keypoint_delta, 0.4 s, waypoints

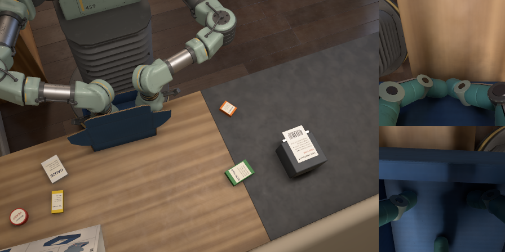R -199 1167 484, 1 100 0, 17 0 99, 64, tips 0 -39 147, 34 19 146, -37 20 147. L -60 1161 539, 0 100 0, 74 0 -67, 5, tips 0 11 142, 6 2 138, -12 -7 145. Base. Camera 2024, 6 92 39, 100 -6 0

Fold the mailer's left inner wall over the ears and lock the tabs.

R498514502495500482502500516t500496500i515514502m497497501 L502501499496500504504500498t500501500i501500500m499500500 B500500500
